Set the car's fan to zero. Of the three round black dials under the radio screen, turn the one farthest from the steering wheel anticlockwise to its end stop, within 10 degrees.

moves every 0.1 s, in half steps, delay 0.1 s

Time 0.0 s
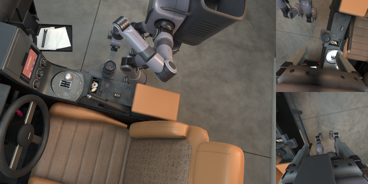C569 R531832489500600500518500598094e560795553 L542825404500600500481501402094e597783359

hold
L499500499
L492504497497504503500
L481508491494508505500
L465512483490512509500e494492505
L453516475487518512500e493490507
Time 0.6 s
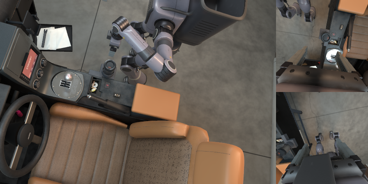C569 R531832489500600500518500598094e560795553 L540826403498600498478498402094e596782360

L442520467482526516500e488490508
L429522459474534519500e484490509
L419524450467540520500e480488513
L413522444460548518500e478486515
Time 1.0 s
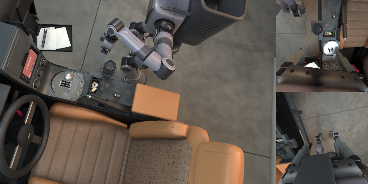C569 R531832489500600500517500598094e560795553 L531829397489599489465486407094e594780361

L408518441453556516500e475486517
L405514438446564512500e472486517
L402510441436572507500e468488519
L400508445428580501500e465490521
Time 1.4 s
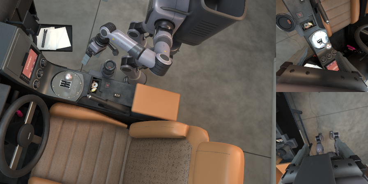C569 R531832489500600500518500598094e560795553 L510834383467588465436452441094e588777365

L401506458422584495500
L405504471417586490500
L413506485411588484500
L418514500408590476500e458500522
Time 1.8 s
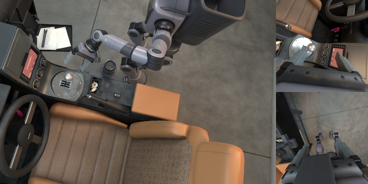C569 R531832489500600500518500598094e560795553 L492835374446568450420441505094e580775370

L427522515408588474500e460506521
L437532526408588471500e460508521
L450542535409584469500e462508521
L462550541412580470500e462508521
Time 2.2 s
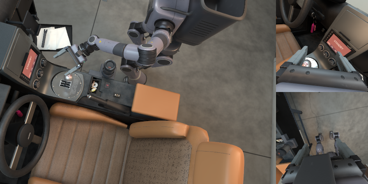C569 R531832489500600500518500598094e560795553 L476839374425547454442485580094e572776375

L474558543418576470500e465510521
L484562542425572471500e471512516
L493560537435562473500e474512516
L499556531444554478500e478510515
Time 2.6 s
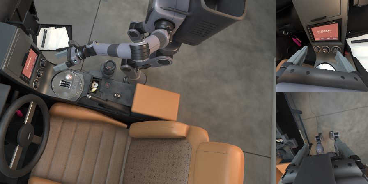C569 R531832489500600500518500598094e560795553 L468851383414544475504554584094e564777379

L505550526454546483500e481508512
L508540517465536486500e486508508
L507530513474526489500e491506502
L504518507483516494500e494504503
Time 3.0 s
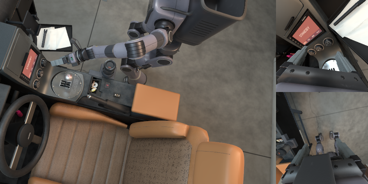C569 R531832489500600500518500598094e560795553 L468861388414550488537576553094e560779382

hold
hold
hold
L490512501494508497464e496514490
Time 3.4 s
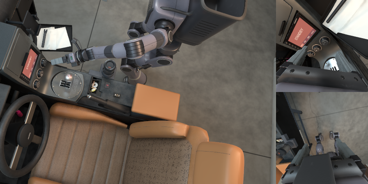C569 R531832489500600500518500598094e560795553 L469864389415552490543578544094e559780382

L480522502490518495500e492530483
L469530502487524495500e487538482
L465532503486526497500e484544485
L462534506484528501500e482552484
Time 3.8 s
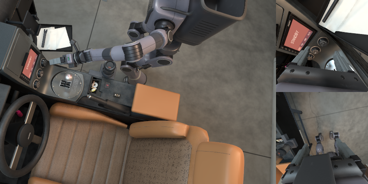C569 R531832489500600500518500598094e560795553 L466867389416554495548579537080e558785380

L462536506486526505500e485562478
L462530506490522509500e490566474
L465524503492518512500e494566476
L469518502495512515500e494558484
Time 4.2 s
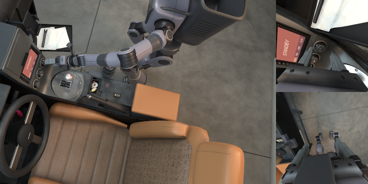C569 R531832489500600500518500598094e560795553 L458874390415553505553583518058e554797376

L476514503498508515500e490544495
L481510503499506514500e484520512
L490506504501504510481e479500525
L493502504503502506500e485492522
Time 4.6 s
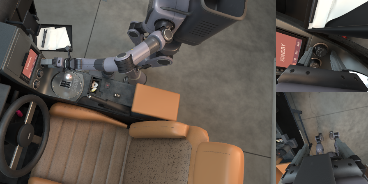C569 R531832489500600500518500598094e560795553 L451878391411544511545589510058e552806375

Le491494514
hold
hold
hold
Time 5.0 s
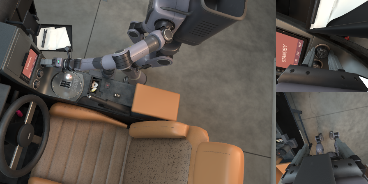C569 R531832489500600500518500598094e560795553 L450877391409540512541590511044e550805378

L504510502499502499493
L504510502499502499504
hold
L504510502500500497500
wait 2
L503506500514494495500
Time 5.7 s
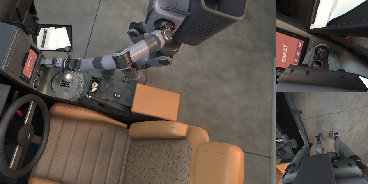C569 R531832489500600500518500598094e560795553 L450877391409540512541591511045e550805378

L503502500529486493500e505502493
L503502500546478491500e502502496
L503502500560472488500e500498500
L503502500576466487500e500500500
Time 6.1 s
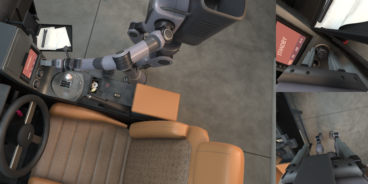C569 R531832489500600500518500598094e560795553 L450877391409541512542585531045e550805377

L501502501583462486500e500500500
L500502500585460486500
L500502500588458487500
L500500500588458487500
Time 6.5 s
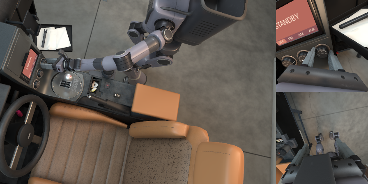C569 R531832489500600500517500598094e560795553 L450877391410541513534549580044e551805376

L500500500588458487500
L497500500585458486500
L497500500585458486500
L497500500578460488500
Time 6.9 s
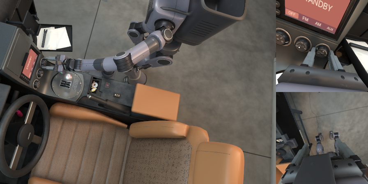C569 R531832489500600500518500598094e560795553 L450877391410541513505480598044e551806375

L496500498568466489500
L497500497551474491500
L497500497533482494510
L497500497516490496500
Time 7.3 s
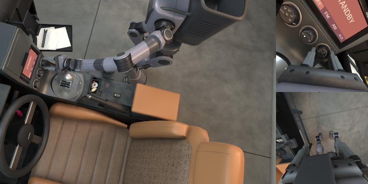C569 R531832489500600500518500598094e560795553 L451877391410540513485440579044e552806375

hold
hold
hold
hold
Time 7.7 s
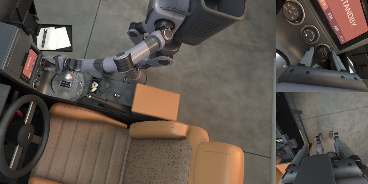C569 R531832489500600500518500598094e560795553 L450877391409540513483437576054e552806375

hold
hold
L506498500499494493500
L513494499498488486521
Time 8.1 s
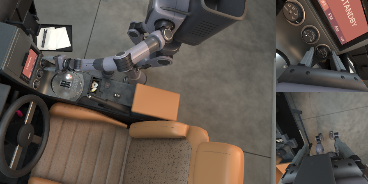C569 R531832489500600500518500598094e560795553 L450877391410541512481437575054e551806376

L517482501498484480500
L519472497498484477500
L519452497497488479500
L517434498498492480500
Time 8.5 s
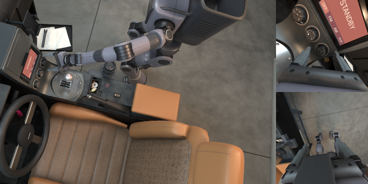C569 R531832489500600500518500598094e560795553 L453874391415552503467441573075e549794384

L518418499499494487500
L521414499499498493500
L520418498
L520428498
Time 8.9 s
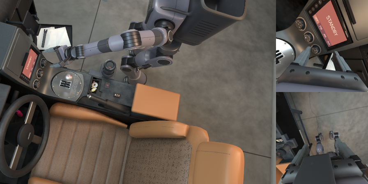C569 R531832489500600500518500598094e560795553 L458858390420560499458445572075e555777391

L513450499
L508468500
hold
hold
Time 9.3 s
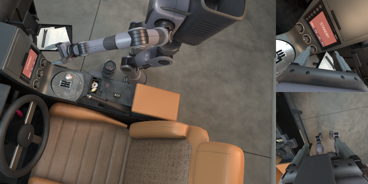C569 R531832489500600500518500598094e560795553 L461846390420560500458445572075e562770391

hold
hold
L500500500500500500500
hold
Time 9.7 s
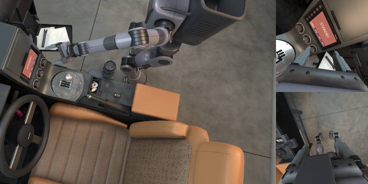C569 R531832489500600500518500598094e560795553 L461846390420560500458445572075e562770391

hold
hold
hold
hold
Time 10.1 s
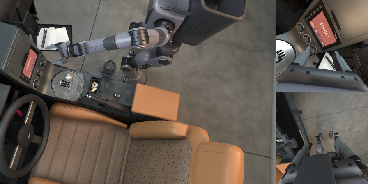C569 R531832489500600500518500598094e560795553 L461846390420560500458445572075e562770391

done
